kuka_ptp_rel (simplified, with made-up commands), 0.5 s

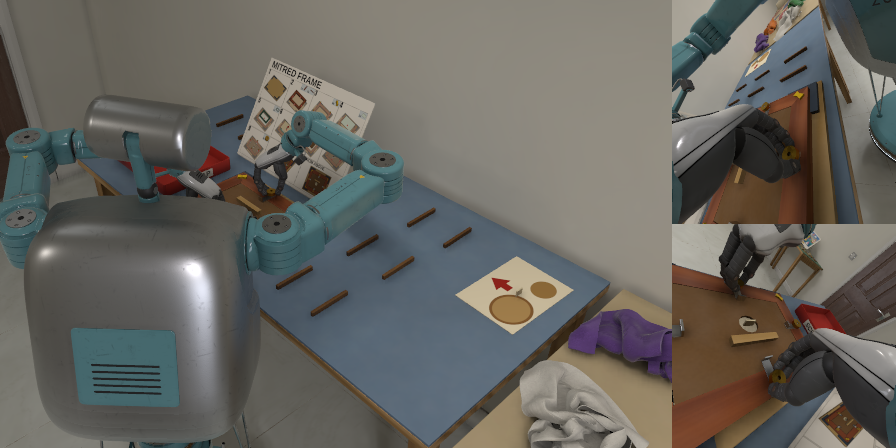R joints 113 47 -92 91 115 -62 -39, 585 -167 50, 0 -1 -100, 21 98 -1, 17, tips 15 31 124, 24 64 125, 6 62 125. L joints 113 26 -91 108 109 -55 -24, 445 -26 50, 0 0 -100, 20 98 0, 18, tips 16 -29 124, 24 -63 125, 6 -62 124. Torso joints 125. Base. Camera -851 -381 973, 81 3 -58, 3 -100 0

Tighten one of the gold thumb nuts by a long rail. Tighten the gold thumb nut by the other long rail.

R: PTP_REL {A1 7.69, A2 2.63, A3 -8.70, A4 18.95, A5 -38.14, A6 3.85, A7 73.37}
R: GRIP(2.6)
L: PTP_REL {A1 -4.34, A2 -14.21, A3 4.94, A4 -22.87, A5 14.29, A6 -29.56, A7 -48.31}
L: GRIP(3.1)
